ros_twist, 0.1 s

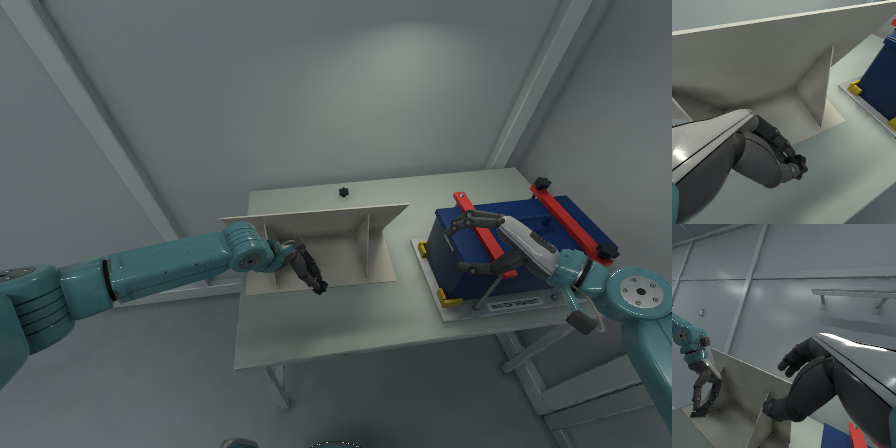R 443 -196 1031, 23 74 -63, 72 31 62, 47, tips 15 16 124, 21 78 125, 4 78 125. L 476 70 848, -26 -57 -78, -92 -9 37, 9, tips 15 -32 124, 21 -56 125, 4 -57 126. Base. Head 3 48. Camera 123 4 1438, 67 3 -74, 5 -100 0

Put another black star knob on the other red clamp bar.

right_twist: {linear: {x: 0.011, y: 0.089, z: -0.007}, angular: {x: 0.25, y: -0.07, z: 0.30}}
right_gripper: {position: 0.047}
right_thumb: {thumb_x: 0.000, thumb_y: 0.000, thumb_z: 0.000}
right_index: {index_x: 0.000, index_y: 0.000, index_z: 0.000}
right_middle: {middle_x: 0.000, middle_y: 0.000, middle_z: 0.000}
left_twist: {linear: {x: -0.010, y: -0.041, z: 0.043}, angular: {x: -0.60, y: 0.38, z: 0.10}}
left_gripper: {position: 0.000}
left_thumb: {thumb_x: 0.000, thumb_y: 0.000, thumb_z: 0.000}
left_index: {index_x: 0.000, index_y: 0.000, index_z: 0.000}
left_middle: {middle_x: 0.000, middle_y: 0.000, middle_z: 0.000}
cmd_vel: {linear: {x: 0.000, y: 0.000}, angular: {z: 0.00}}
head: {pan: 0.00, tilt: 0.00}
